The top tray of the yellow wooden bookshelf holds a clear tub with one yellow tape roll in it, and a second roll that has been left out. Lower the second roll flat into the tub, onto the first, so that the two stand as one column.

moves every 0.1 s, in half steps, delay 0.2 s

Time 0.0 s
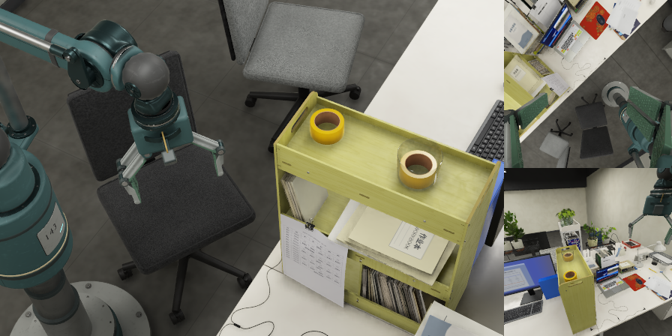C552 R437837501506600497403505477164e296763590

hold
R500494500
R500482500e500482500
R500468500e500464500
R500454500e500456500
R500448500e500458500
R500452500e500458500
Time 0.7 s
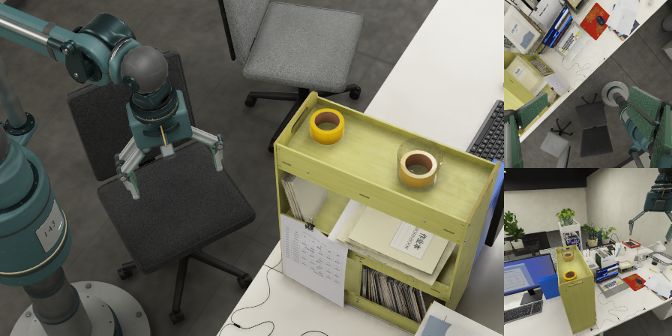C552 R437831501506600497403505477164e296760590

R500458500e500458500
R500462500e500458500
R500462500e500458500
R500470500e500458500
R500484500e500472500
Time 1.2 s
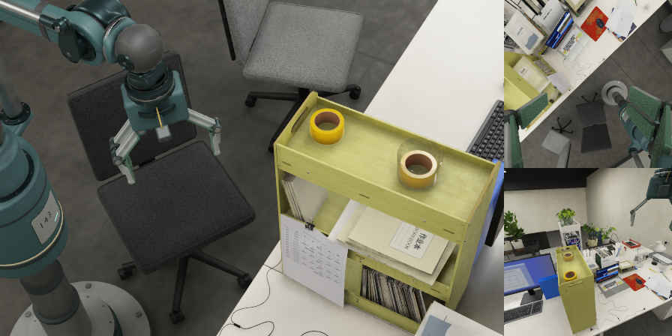C552 R437818501506600497403505477164e296746590

hold
hold
hold
hold
R509502508
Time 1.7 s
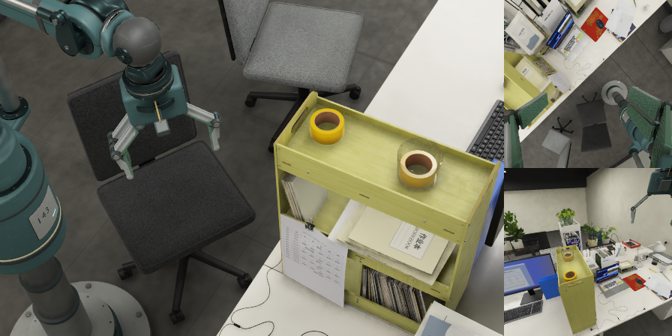C552 R437816501506600497403505477164e296742590

R520508520
R539516537
R555522552
R569528564
R572532570
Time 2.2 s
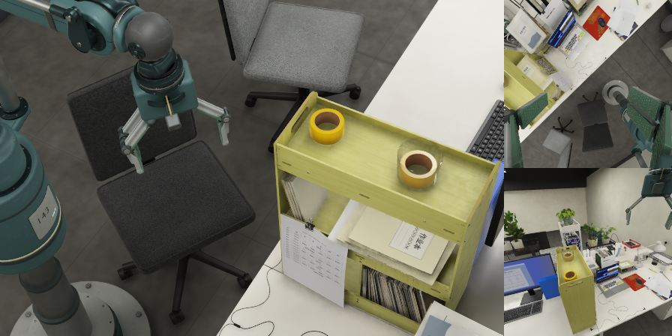C552 R443818507505600496403504477164e297742589

R573532571
R575534572503500497492
R575536572503496497500
R573538571503492497480
R573540571503490497500
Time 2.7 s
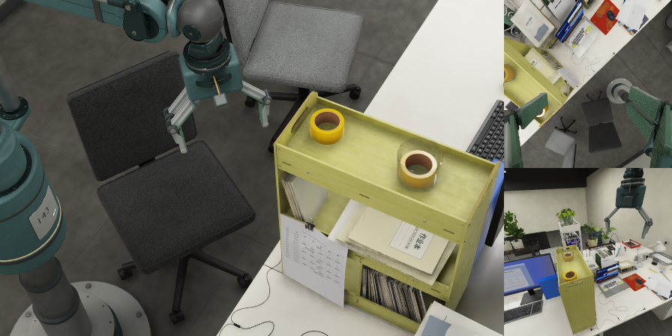C552 R465828528505600495403503476164e309743586

R573540571504486498467
R572540570503484500500
R573544568501484499487
R572544570503482497500
R572546570503482497487
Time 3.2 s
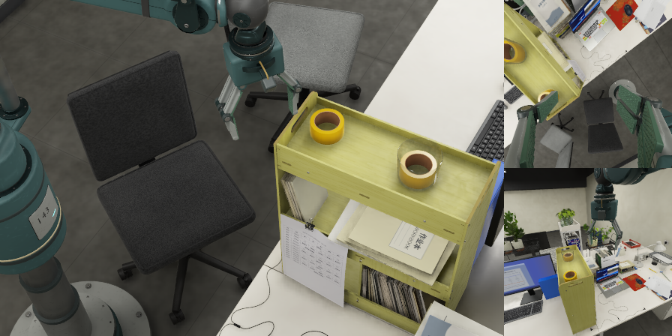C552 R485840548504600495407502464119e325746585

R572548567503484497500
R570550565503484497500
R569552564503484497500
R567554563501486499500
R557550556501490499500
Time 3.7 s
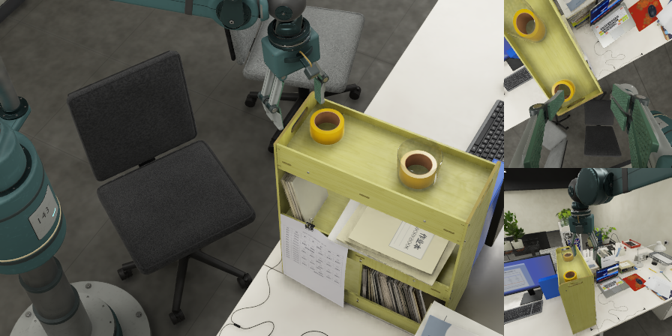C552 R502852564505600496413503451106e338750586

R546542544503494497500
R531530528503496497500
R518520516
R507508507
hold
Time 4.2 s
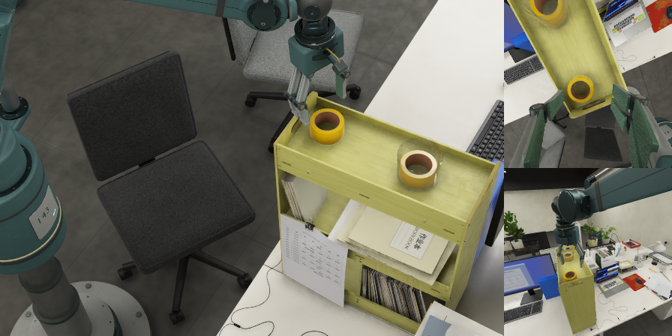C552 R515863577506600497417503445106e352756589

hold
hold
hold
R503510505501500501500
R508522512502500504500
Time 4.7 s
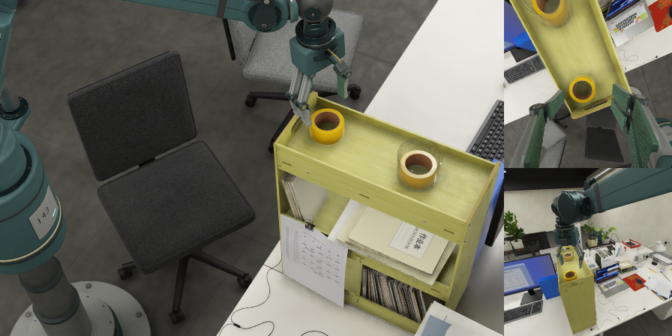C552 R515864577506600497417504445106e353756589

R514540518502500507500
R515554519503500508500
R514558515503500508500
R508552509
R502536504
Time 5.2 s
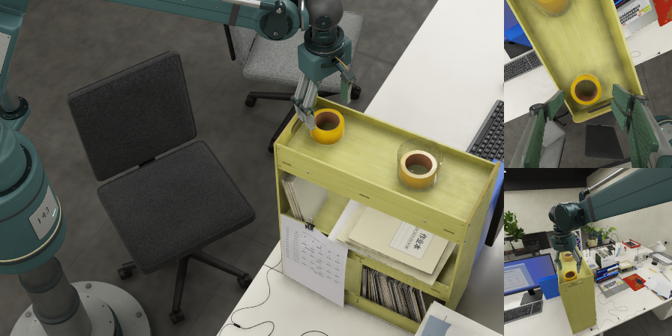C552 R518874581501600499416501445106e360759589

R500520500
R500510500
hold
hold
hold
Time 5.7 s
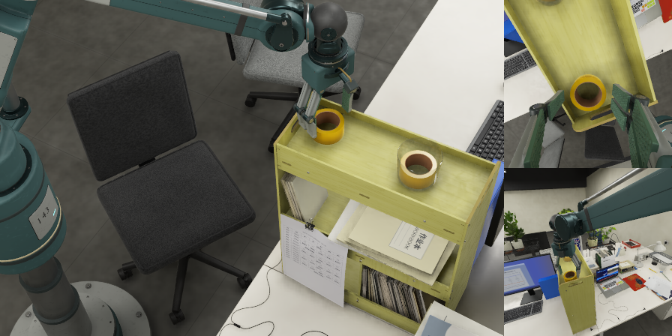C552 R519881582500600500417500445106e364762589

R500506500
R500510500500500500460
R500508500500500500460
R500502500500500500460
hold
hold
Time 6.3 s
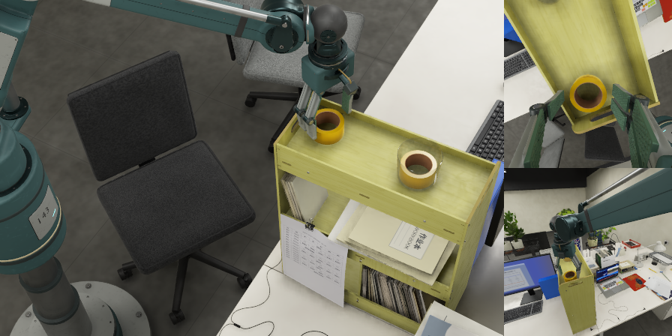C552 R519883582500600500417500445106e365762589

R500500500500500500460
R500500500500500500490
R500500500500500500490
R500498500500500500490
R500490500
R501480499
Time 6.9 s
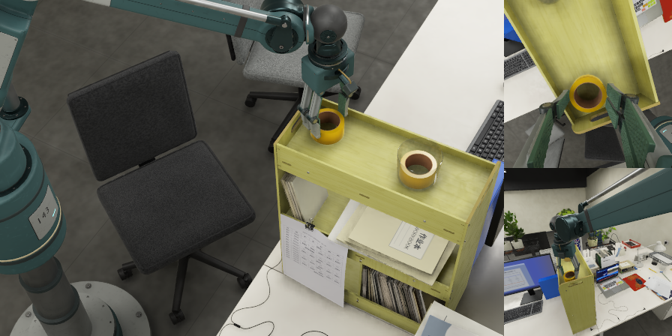C552 R519882582500600500417500445083e365762589

R507462493
R518446486
R537438474
R554440460
R568450451
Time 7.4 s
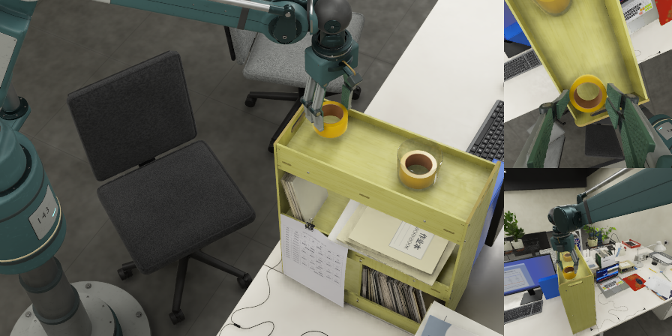C552 R521873580500600500417500445083e364762589

R574460448
R579472445
R582478442
R583486440
R583492440
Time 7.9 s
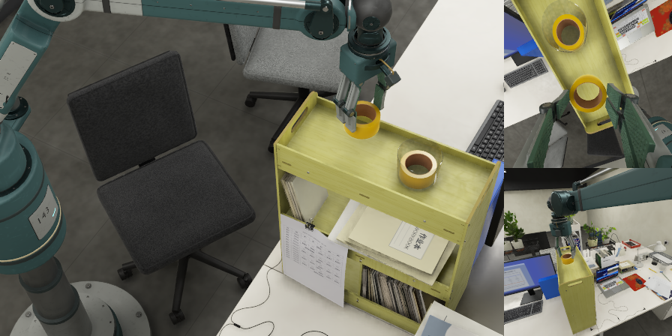C552 R541861566498600501417499445083e380772584

R579496442
R575500446
R567504452
R559508458
R542506471
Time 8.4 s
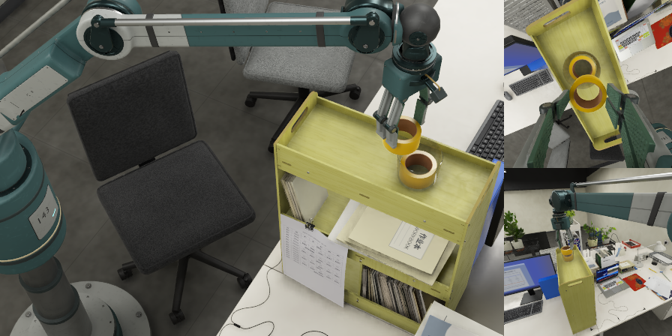C552 R562858551498600501417499445083e402794576

R527506481
R514502491
R505502497
hold
hold
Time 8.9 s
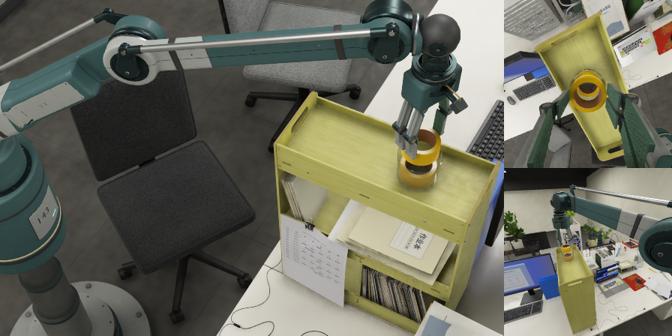C552 R570860545500600500417500445083e413810572

R500508500
R500518500
R501530499
R500538497
R499538499
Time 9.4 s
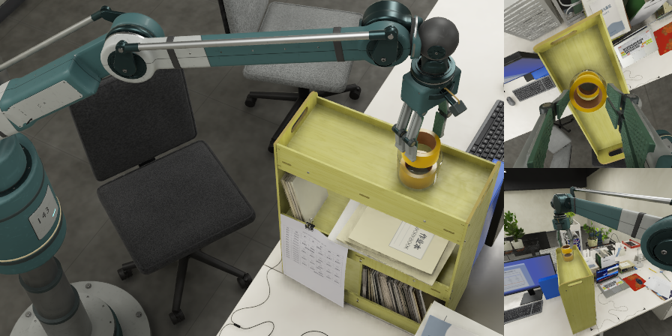C552 R570863545500600500417500445083e412808572

R499528501
R500518500
R500512500
hold
hold
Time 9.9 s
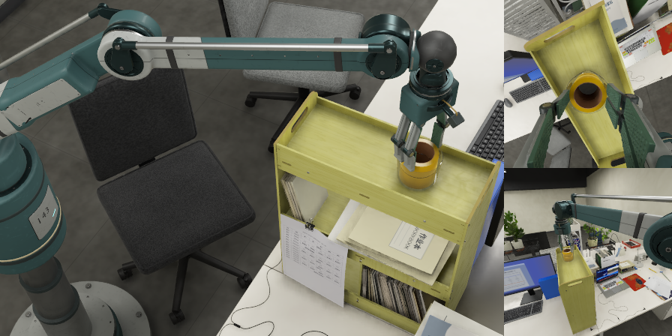C552 R570871544500600500417500445083e411806572

hold
R500500500500500500519
hold
hold
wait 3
R500494500
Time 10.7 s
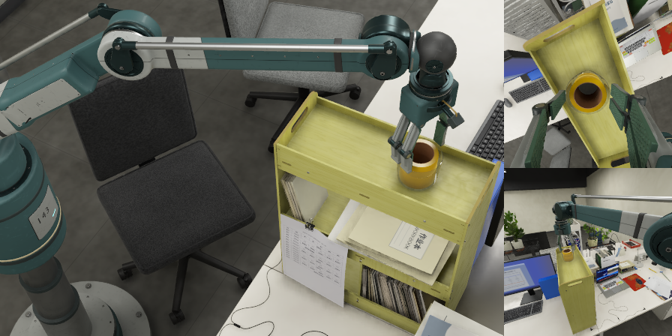C552 R570871544500600500417500445102e411806572

R497484500
R490470502500500497517
R480452504499500489500
R475446504498500482534
R473452503496500478500
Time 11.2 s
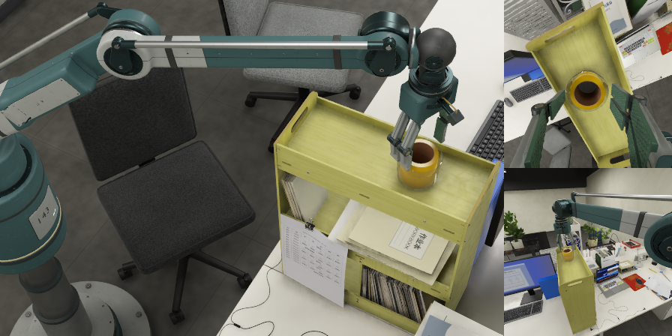C552 R569868545501600500417501445102e410804572

R478464504494500476500
R473464506496500475538
R468462506496500472500
R466464505496500472514
R462464506494500471500
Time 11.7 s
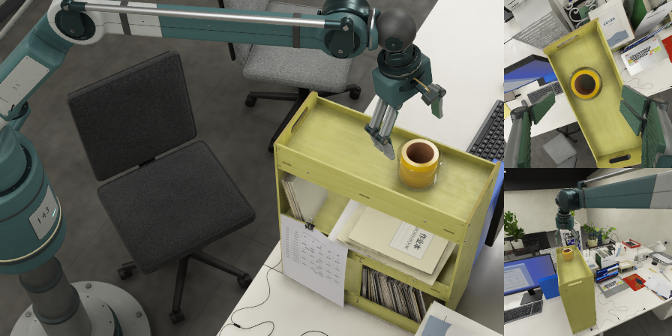C552 R563856546521598497418516445150e387779576

R458466508494500471500
R452466508496500472500
R452468508496500475500
R462476506496500483500
R472484504
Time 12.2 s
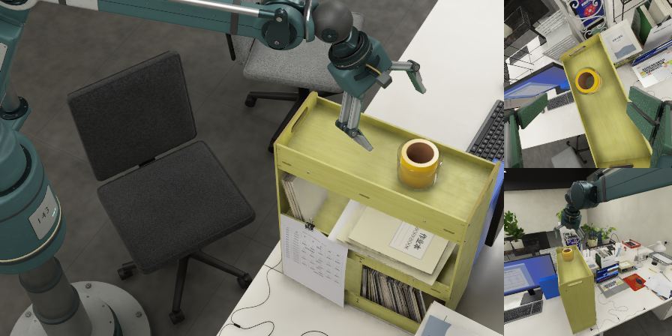C552 R551846548547588492426535443164e358759581

R490494502500502500500
hold
R500500500
R501502499
hold
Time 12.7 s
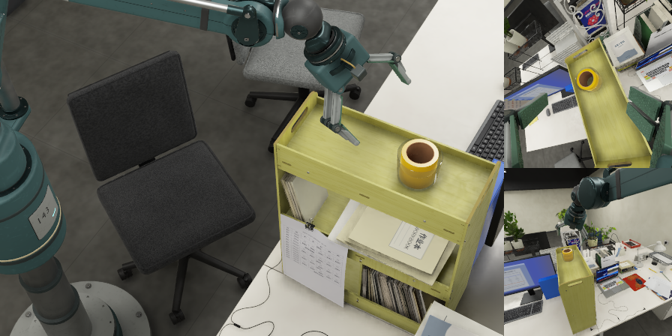C552 R545842549554583490428540443164e347753583

hold
hold
hold
hold
hold
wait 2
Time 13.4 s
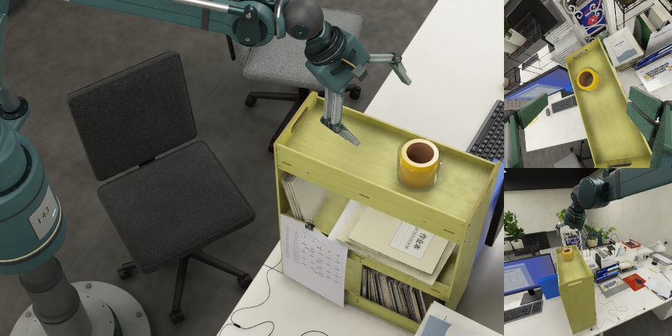C552 R545842549554584490428540443164e347754583

hold
hold
hold
hold
hold
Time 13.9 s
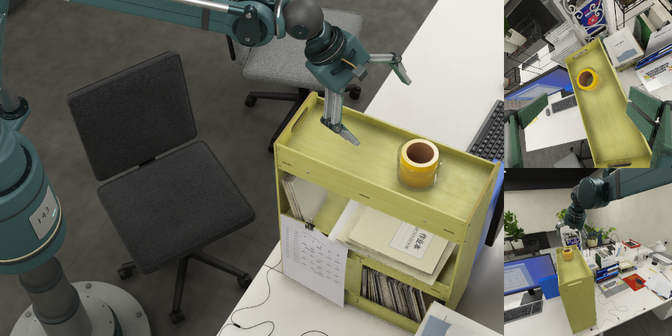C552 R545842549554584490428540443164e347754583

hold
hold
hold
hold
hold
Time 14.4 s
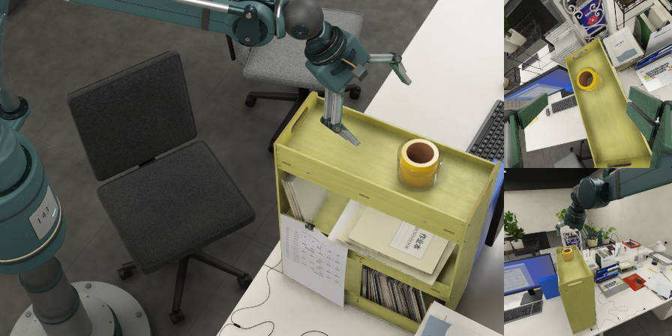C552 R545842549554584490428540443164e347754583

done
